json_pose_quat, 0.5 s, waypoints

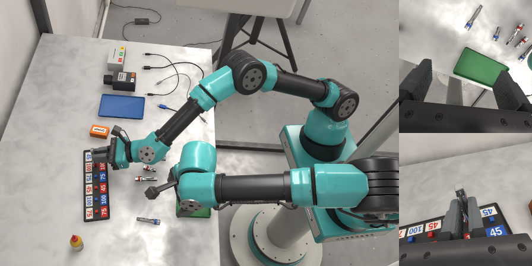R 893 -77 77, 96 -9 -25, -10 -100 0, 11. L 660 149 209, 14 -4 -99, 14 -99 6, 94. Camera 786 554 1092, -20 -56 -81, -98 15 13
{"right": {"position": [0.893, -0.077, 0.077], "rotation": [0.029, 0.789, -0.040, 0.612], "gripper": 0.011}, "left": {"position": [0.660, 0.149, 0.209], "rotation": [0.023, 0.995, 0.073, 0.069], "gripper": 0.094}}

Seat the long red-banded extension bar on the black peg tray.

{"right": {"position": [0.893, -0.077, 0.072], "gripper": 0.000}, "left": {"position": [0.660, 0.149, 0.210]}}
